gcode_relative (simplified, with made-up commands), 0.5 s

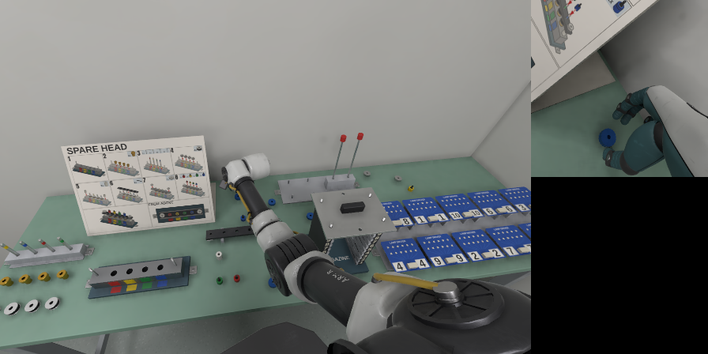R 635 -226 37, 0 0 -100, 99 17 0, 43, tips 15 18 124, 24 76 126, 6 76 125, -10 41 66, -22 40 59. Base. Head -28 45. Camera 68 -41 713, 62 -33 -71, -47 -88 0

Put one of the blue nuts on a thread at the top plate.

G91 G1 X-0.5 Y-0.1 Z-21.4
